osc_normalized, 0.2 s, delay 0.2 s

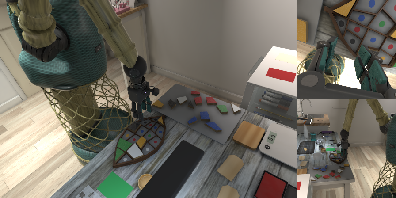R 562 -271 64, 0 0 -100, -23 -97 0, 49. Camera 867 -812 668, -34 68 -65, 93 36 -10

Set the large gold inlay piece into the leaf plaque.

[0.077, 0.241, -0.019, -0.001, -0.013, 0.035, 0.12]
